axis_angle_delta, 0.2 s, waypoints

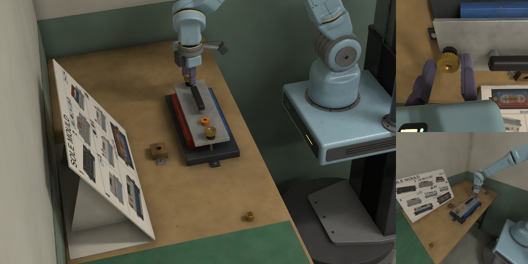R 497 12 91, 1 0 -100, -19 98 -1, 38. Base. Camera 808 1521 1106, -16 -77 -62, -97 24 -4

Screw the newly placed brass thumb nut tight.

position: -0.7 -0.4 0.0; rotation: 0.00 0.01 1.00 26.4
base: 0.0 0.0 0.0
